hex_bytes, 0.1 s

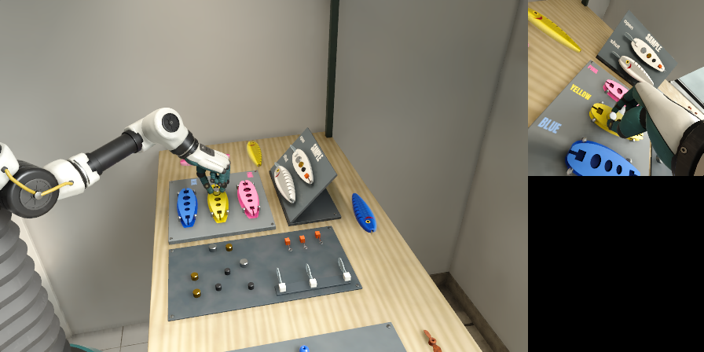R -144 607 914, 0 100 0, 99 0 16, 6, tips 15 31 124, 16 59 126, 6 44 65, -10 42 57, -22 42 52. Base. Camera 646, -2 53 85, 100 4 0

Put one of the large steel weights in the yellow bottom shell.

8027FE813800800800FFF800800800800800800800800800800800800800800800800800800
